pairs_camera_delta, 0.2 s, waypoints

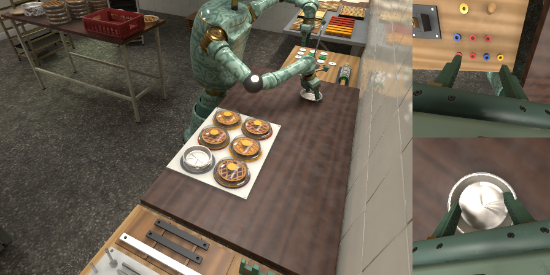R 578 -239 1430, 41 59 70, 31 63 -71, 76. L 633 -602 1677, 7 78 62, -61 52 -60, 68. Base. Camera 790, 0 -75 -66

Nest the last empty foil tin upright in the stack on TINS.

R: position x=+0 y=+3 z=+3 rotation rx=+0.1 ry=+0.4 rz=+0.0 grip=+11 | L: position x=+0 y=+0 z=+0 rotation rx=-0.5 ry=+0.5 rz=+0.4 | base forward=+0 left=+0 turn_left=+0.0
